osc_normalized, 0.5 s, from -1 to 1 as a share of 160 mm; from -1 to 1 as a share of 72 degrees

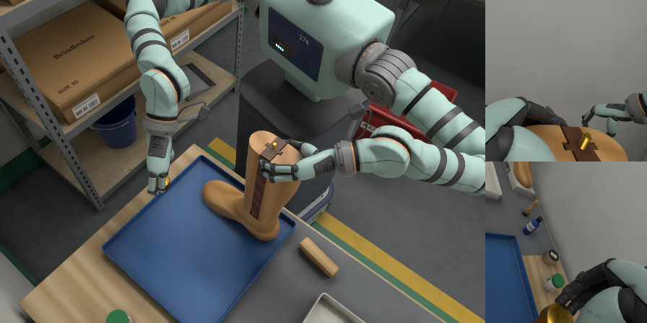R 578 95 248, 7 -4 -100, 75 66 2, 27, tips 13 20 104, 18 59 105, 3 60 105. L 406 235 348, 16 -90 -40, -98 -17 0, 50, tips 13 -8 105, 18 -70 105, 4 -71 105. Camera 739 477 934, -39 -38 -84, -75 65 6

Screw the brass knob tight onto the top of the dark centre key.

[-0.444, 0.254, 0.632, 0.019, 0.033, 0.181, 0.71, 0.005, 0.026, -0.007, -0.004, -0.022, -0.002, 0.001, -0.003, 0.001, 0.000, 0.000, 0.000, 0.000, 0.000, 0.000, 0.13, 0.000, 0.000, 0.000, 0.000, 0.000, 0.000, 0.000, 0.000, 0.000]
